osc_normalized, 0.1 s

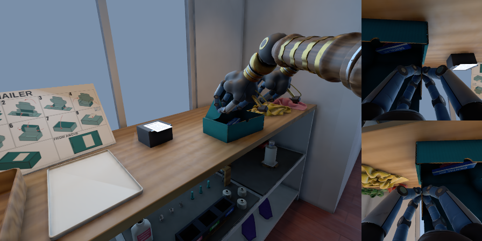R 558 -214 142, 70 -1 -71, 53 68 51, 2, tips 0 -11 178, 11 1 178, 1 11 177, -10 -1 177. L 561 4 141, 71 0 -71, -51 69 -51, 3, tips 0 11 178, 11 -1 178, 1 -11 177, -10 1 178. Base. Camera 86 498 305, 81 -50 -30, -54 -84 -6

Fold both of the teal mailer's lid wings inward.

[-0.021, -0.002, -0.046, 0.002, -0.108, 0.007, 1.00, 0.000, 0.000, 0.000, 0.000, 0.000, 0.000, 0.000, 0.000, 0.000, 0.000, 0.000, 0.000, -0.021, 0.007, -0.048, 0.002, -0.106, -0.002, 1.00, 0.000, 0.000, 0.000, 0.000, 0.000, 0.000, 0.000, 0.000, 0.000, 0.000, 0.000, 0.000, 0.000, 0.000, 0.000]
